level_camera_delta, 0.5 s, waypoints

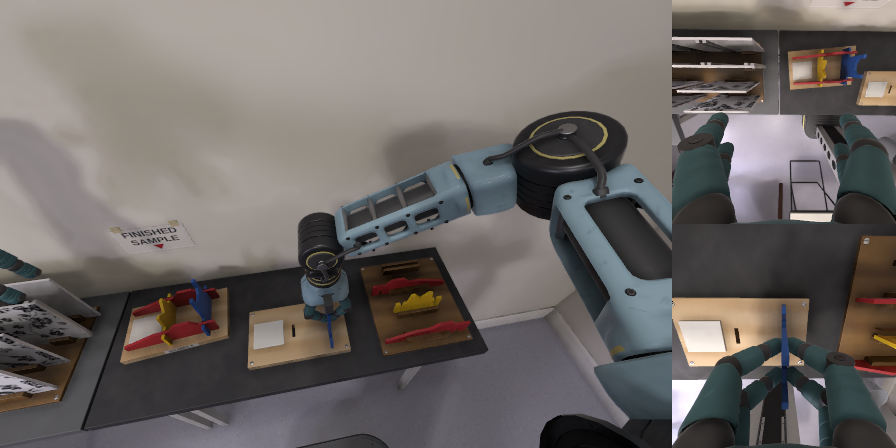R -18 543 256, 2 100 0, 98 -2 19, 0, tips 19 -7 129, 19 8 130, -19 8 130, -19 -7 129. L -472 317 174, 0 100 0, 99 0 17, 112, tips 19 66 131, 19 -66 131, -19 -66 131, -19 66 131. Base. Head -10 48. Camera 633, 0 74 67, 100 0 0

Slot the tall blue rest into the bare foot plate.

R502502502500500500503t500497500i500504500m500504500r500497500 L500500502500500500500 B500500500
